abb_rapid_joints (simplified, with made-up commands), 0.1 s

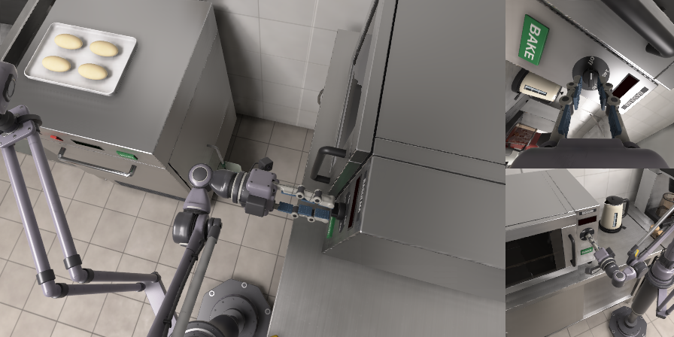R joints -53 11 132 -90 98 -30, 393 128 1153, 71 -71 0, 36 36 86, 28. Camera 244 62 1765, 12 31 -94, 87 -50 -5
MoveAbsJ [-52.6,10.6,132.1,-89.9,97.5,-30.3], v10, fine, tool0;
g_MoveTo 28.0;

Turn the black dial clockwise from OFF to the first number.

MoveAbsJ [-51.5,10.7,131.9,-89.9,96.9,-30.3], v60, fine, tool0;
